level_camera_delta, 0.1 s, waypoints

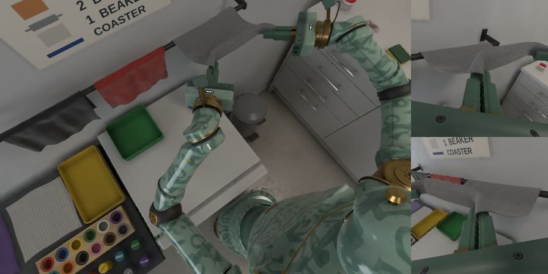R 180 493 468, -95 21 23, 24 0 97, 2. L 23 491 351, 12 20 97, 99 0 -12, 2. Base. Camera 1795, 0 95 31, 100 0 0

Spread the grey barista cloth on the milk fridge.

R507488490501497506499 L504489490500500500502 B500501500
